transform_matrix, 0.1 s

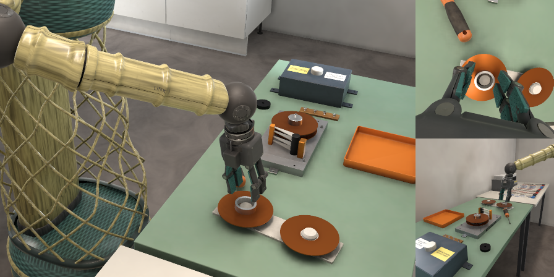R 773 -359 899, 12 13 -98, 98 -19 9, 50. Camera 1089 -1362 1701, -32 78 -54, 92 40 3
matrix: 0.176 0.977 0.120 0.773 0.973 -0.191 0.131 -0.359 0.151 0.094 -0.984 0.899; gripper: 0.050

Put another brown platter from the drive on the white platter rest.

matrix: 0.003 0.969 0.249 0.760 0.937 -0.089 0.337 -0.338 0.348 0.232 -0.908 0.906; gripper: 0.048
